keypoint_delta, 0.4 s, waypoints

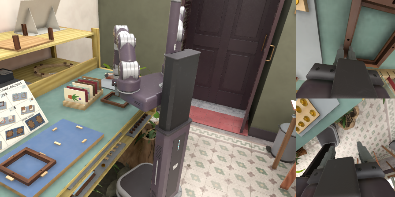R 220 615 1674, 0 100 1, 71 -1 71, 71. L -179 751 1499, 0 100 -1, -41 -1 -91, 15. Base. Camera 786, 3 46 89, 100 -6 0

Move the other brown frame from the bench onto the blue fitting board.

R500500500 L461476387516500512485500488
